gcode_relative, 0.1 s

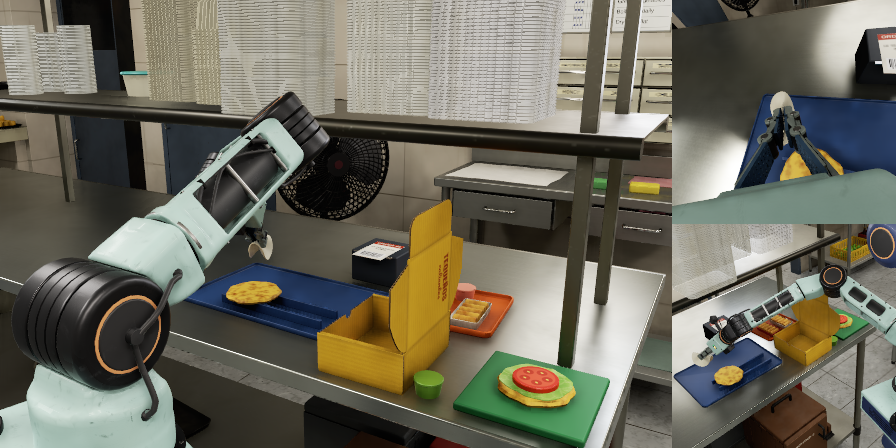R 596 563 118, 60 45 -67, 60 -80 0, 4. Base. Camera -155 -561 532, 63 72 -27, 75 -66 -1

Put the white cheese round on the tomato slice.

G91 G1 X-7.1 Y-21.4 Z10.3 A0.0 B0.1 C-0.8 S0.0
